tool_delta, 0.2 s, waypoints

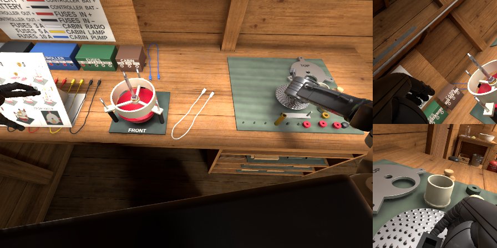R 500 584 492, 2 87 50, 100 0 -3, 13, tips 12 22 104, 13 57 105, 6 37 57, -8 33 52, -17 33 47. L -411 345 241, 15 91 39, -33 42 -84, 81, tips 13 10 103, 18 -89 104, 3 -90 105, -11 -90 102, -24 -88 86. Base. Camera 1446, 0 87 50, 100 0 0

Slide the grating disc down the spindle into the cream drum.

R509500483500500500487t502512497i502488497m500500497r500500499l500500499 L500501500 B500500500
